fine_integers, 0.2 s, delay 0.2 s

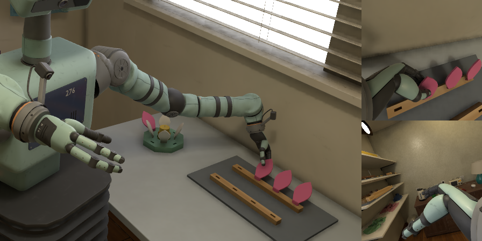R 442 -253 534, 67 64 -38, 73 -66 17, 81, tips 13 -10 103, 18 89 104, 3 90 105. L 413 623 65, 43 -75 -51, -21 -63 75, 14, tips 13 -26 104, 18 -53 105, 4 -53 105. Base. Camera 852 -786 937, -43 78 -46, 85 52 9
44243,-25257,53383,-21051,-10914,-15281,8060,1261,-1033,10331,1784,8897,10428,339,8962,10529,41312,62333,6518,21629,-19,6169,1388,1256,-2624,10432,1763,-5282,10516,357,-5260,10548,0,0,0

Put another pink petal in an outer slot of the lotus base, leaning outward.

44211,-25228,53403,-21041,-10909,-15287,8060,1258,-1031,10331,1785,8896,10429,337,8961,10529,41803,61782,6211,21618,-23,6177,1349,1239,-2630,10434,1761,-5302,10521,359,-5266,10471,-3,1,-4
